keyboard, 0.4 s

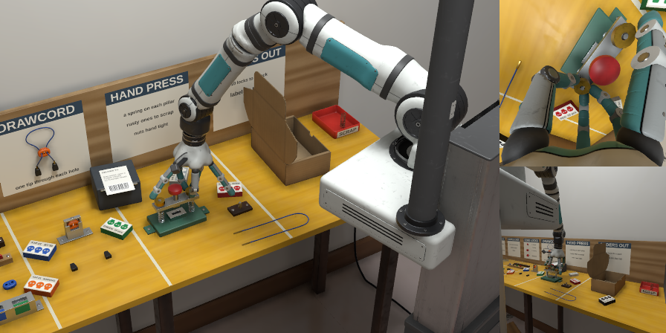R -153 1281 1655, -9 99 -5, -21 3 98, 20, tips 0 -21 144, 103 -33 137, 11 13 146, -7 14 145, -103 -33 137. Base. Camera 1370, 0 59 81, 100 0 0

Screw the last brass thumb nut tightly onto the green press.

> k1 e16 l1 x15 index -8 2 5 middle -1 0 0 ring -1 -1 0 little 3 1 2
